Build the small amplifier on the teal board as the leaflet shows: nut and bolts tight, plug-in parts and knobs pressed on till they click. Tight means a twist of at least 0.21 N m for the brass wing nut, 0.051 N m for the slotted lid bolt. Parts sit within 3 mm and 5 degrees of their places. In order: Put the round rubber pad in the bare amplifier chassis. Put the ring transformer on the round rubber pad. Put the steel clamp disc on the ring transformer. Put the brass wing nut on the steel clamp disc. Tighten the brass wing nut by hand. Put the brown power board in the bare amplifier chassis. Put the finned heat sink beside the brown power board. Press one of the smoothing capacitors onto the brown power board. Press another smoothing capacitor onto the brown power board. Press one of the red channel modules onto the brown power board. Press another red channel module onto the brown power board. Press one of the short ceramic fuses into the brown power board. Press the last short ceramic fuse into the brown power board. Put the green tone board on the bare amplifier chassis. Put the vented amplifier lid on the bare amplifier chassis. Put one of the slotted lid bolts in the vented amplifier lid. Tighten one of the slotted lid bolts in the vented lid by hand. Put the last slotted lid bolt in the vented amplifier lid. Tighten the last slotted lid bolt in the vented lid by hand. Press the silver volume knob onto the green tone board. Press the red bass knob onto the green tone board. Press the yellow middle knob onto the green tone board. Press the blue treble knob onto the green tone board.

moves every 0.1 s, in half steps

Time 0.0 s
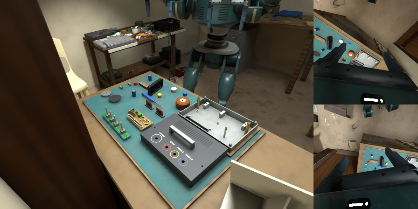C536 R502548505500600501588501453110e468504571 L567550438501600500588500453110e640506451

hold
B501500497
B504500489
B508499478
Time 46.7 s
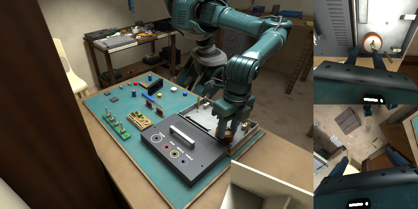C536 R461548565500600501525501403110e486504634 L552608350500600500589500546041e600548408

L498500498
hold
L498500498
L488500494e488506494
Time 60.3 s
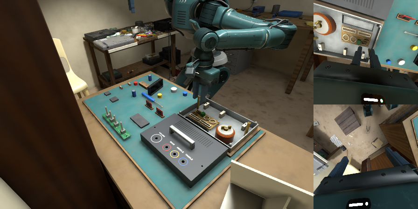C536 R461548565500600501525501403110e486505634 L535600391499600500435500576028e607552413

L419486594502486498500e443482460
L419490594500486500500e435482460
L417490597502486500500
L417490595502486500500
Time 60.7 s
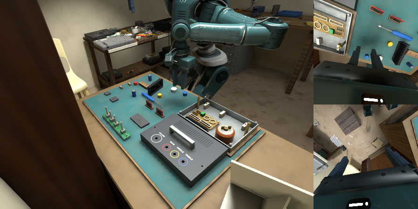C536 R461548565500600501525501403110e486504634 L518597411500600500428500569032e593548405

L417490595502484500500
L419490594502486500500
L425496588502488500500
L436504576500488502500
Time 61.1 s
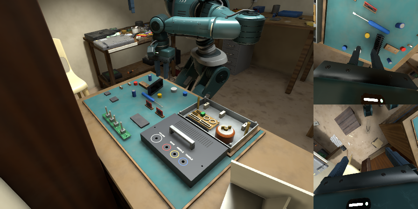C536 R461548565500600501525501403110e486504634 L501595430501600500421501561032e569541399

L454520555502490502500
L475536529
L490546510
L496546502
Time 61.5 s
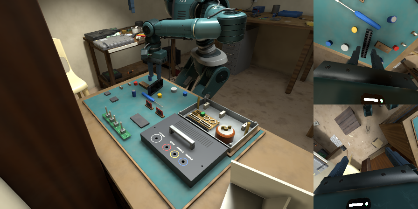C536 R461548565500600501525501403110e486504634 L495602438500600500418500558032e558540398

L500528500
L500510500
hold
hold
hold
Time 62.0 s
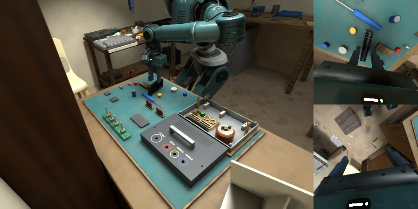C536 R461548565500600501525501403110e486504634 L495605438500600500418500558032e558541398

L500510500
L500520500
L500524500
L500520500
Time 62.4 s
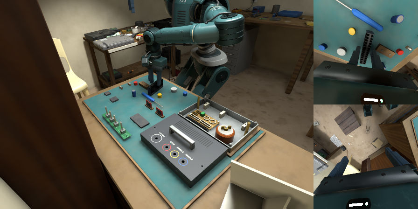C536 R461548565500600501525501403110e486504634 L495609438500600500418500558032e558541398

L500512500
hold
hold
L500500500500500500477
hold
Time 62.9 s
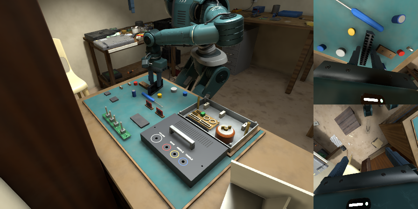C536 R461548565500600501525501403110e486504634 L495610438500600500418500558030e557542398

hold
hold
hold
hold
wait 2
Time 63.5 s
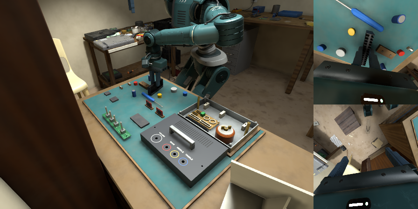C536 R461548565500600501525501403110e486504634 L495610438500600500418500558019e557542398

L500474500
L502446498500498500500
L508430484500490500500
L521434463500480500500
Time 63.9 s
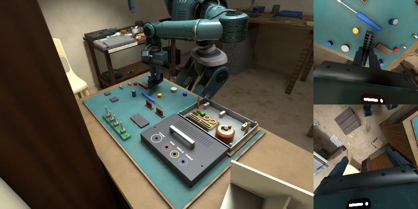C536 R460548565500600501525501403110e486504634 L496599436500600500416500554019e560540398

L538454431500462500500
L551478408500448500500
L557490396500442498500
L559492392500440498500e585524521
